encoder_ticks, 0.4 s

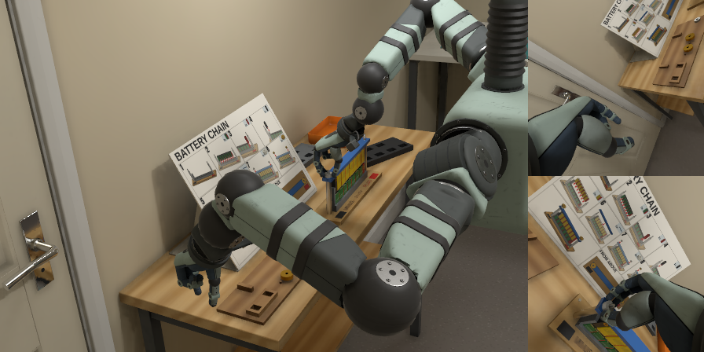R joints 123 37 44 127 53 32 -10, 473 -193 928, 3 -6 -100, 100 0 3, 14, tips 12 24 105, 20 51 106, 5 51 106, -8 34 50. L joints 150 98 50 112 74 -3 -93, 413 419 993, 0 0 -100, -94 35 1, 16, tips 13 -19 105, 13 -60 105, 5 -36 62, -9 -34 55. Torso joints 745. Base. Camera -142 1116 1623, 47 -77 -43, -87 -49 -7
3447,2469,2552,3494,2648,2410,1936,14,12,24,105,20,51,106,5,51,106,-8,34,50,3753,3165,2615,3325,2889,2018,995,16,13,-19,105,13,-60,105,5,-36,62,-9,-34,55,745,0,0,2048

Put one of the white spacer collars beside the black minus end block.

3454,2469,2554,3497,2652,2404,1939,29,12,18,105,20,59,106,5,60,106,-8,34,54,3753,3165,2616,3325,2889,2018,995,17,13,-19,105,13,-59,105,5,-36,63,-9,-34,54,745,0,0,2048
